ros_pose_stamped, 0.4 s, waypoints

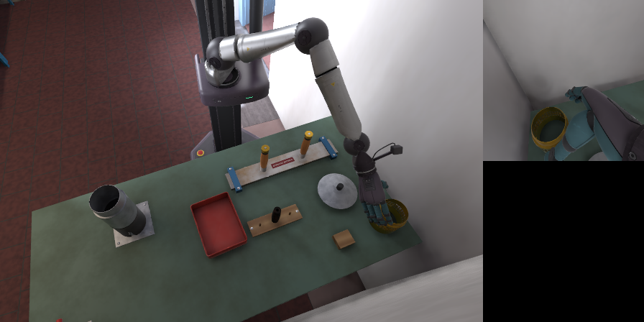R 669 451 138, 24 61 -76, 93 -37 0, 96, tips 15 -18 120, 21 112 120, 4 112 122, -13 113 118, -28 110 98. Base. Camera 926 -69 987, -51 8 -86, 18 98 -2
pose: {position: {x: 0.6688, y: 0.4511, z: 0.1377}, orientation: {x: -0.777, y: -0.524, z: -0.288, w: 0.197}}
gripper: {position: 0.0960}
thumb: {thumb_x: 0.0152, thumb_y: -0.0181, thumb_z: 0.1199}
index: {index_x: 0.0211, index_y: 0.1122, index_z: 0.1204}
middle: {middle_x: 0.0043, middle_y: 0.1125, middle_z: 0.1222}
ring: {ring_x: -0.0128, ring_y: 0.1129, ring_z: 0.1183}
little: {little_x: -0.0281, little_y: 0.1103, little_z: 0.0981}
base: {forward: 0.0000, left: 0.0000, turn_left: 0.000}

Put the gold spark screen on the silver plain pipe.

pose: {position: {x: 0.6858, y: 0.4912, z: 0.0854}, orientation: {x: -0.778, y: -0.524, z: -0.287, w: 0.196}}
thumb: {thumb_x: 0.0150, thumb_y: -0.0186, thumb_z: 0.1196}
index: {index_x: 0.0210, index_y: 0.1131, index_z: 0.1203}
middle: {middle_x: 0.0044, middle_y: 0.1125, middle_z: 0.1222}
ring: {ring_x: -0.0128, ring_y: 0.1130, ring_z: 0.1183}
little: {little_x: -0.0280, little_y: 0.1101, little_z: 0.0980}
